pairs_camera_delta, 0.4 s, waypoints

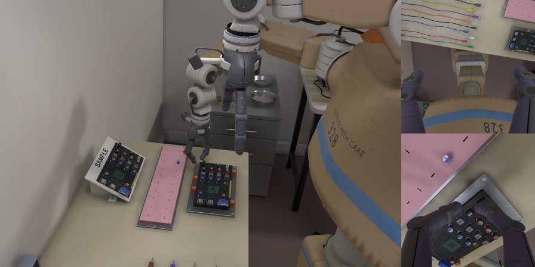R -9 82 1330, -5 84 53, 77 -30 55, 18, tips 0 -17 146, 0 17 146. L 59 -18 736, -5 84 54, -11 -54 84, 126, tips 0 75 146, 0 -74 147. Base. Camera 848, 6 -84 -54

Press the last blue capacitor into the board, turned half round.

R: position x=-66 y=-7 z=+27 rotation rx=+0.4 ry=-0.2 rz=+0.3 grip=+1 thumb thumb_x=+0 thumb_y=+0 thumb_z=+0 index index_x=+0 index_y=+0 index_z=+0 | L: position x=+0 y=+0 z=+0 rotation rx=+0.0 ry=+0.1 rz=-0.1 | base forward=+0 left=+0 turn_left=+0.0
